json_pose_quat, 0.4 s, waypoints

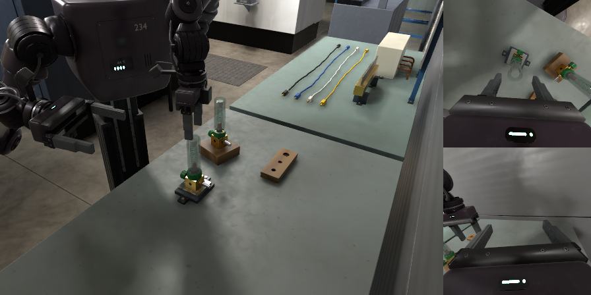R 438 -182 300, 74 66 -9, 66 -75 -5, 110. L 386 46 208, 1 0 -100, -67 74 -1, 67. Base. Camera 1009 -307 628, -68 48 -56, 57 82 2
{"right": {"position": [0.438, -0.182, 0.300], "rotation": [0.255, -0.696, -0.247, -0.624], "gripper": 0.110}, "left": {"position": [0.386, 0.046, 0.208], "rotation": [0.006, -0.357, 0.934, -0.004], "gripper": 0.067}, "base": [0.000, 0.000, 0.000]}

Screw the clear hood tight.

{"right": {"position": [0.437, -0.181, 0.301], "rotation": [0.255, -0.696, -0.248, -0.624]}, "left": {"position": [0.350, 0.067, 0.243], "rotation": [0.054, -0.356, 0.931, -0.065], "gripper": 0.072}}
